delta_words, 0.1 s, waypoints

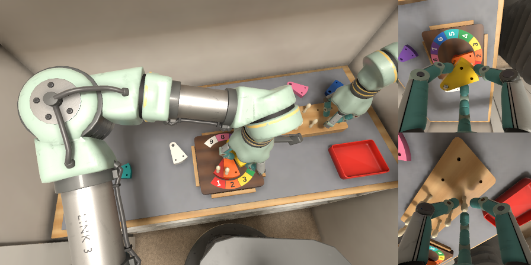R 395 602 328, 0 100 0, 35 0 -94, 24, tips 0 -20 146, 17 10 146, -17 10 146. L 86 513 176, -3 100 5, 51 6 -86, 41, tips 0 27 146, 26 -15 146, -24 -15 146. Base. Camera 683, -5 90 43, 100 5 0

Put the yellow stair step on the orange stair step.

R up 1 tipaway 0 open 1t500501500i499500500m501500500 L right 1 down 59 away 1 tipaway 0 close 15t501491497i482508493m515507495 B500499500
